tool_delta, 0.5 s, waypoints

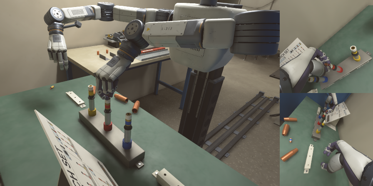R -329 331 826, 1 100 0, 36 0 -93, 30, tips 15 24 124, 24 69 125, 6 69 125, -10 40 66, -21 39 59. L -86 319 560, 0 100 0, 78 0 63, 4, tips 15 -37 124, 24 -56 125, 6 -57 125, -10 -40 65, -21 -39 59. Base. Camera 502, 3 48 88, 100 -7 0

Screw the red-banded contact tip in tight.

R500500500500500500501t499500500i500500500m500500500r500500500l501500499 L498500499501501591496t499489497i498505498m500504498r500500494l502500496 B500500500
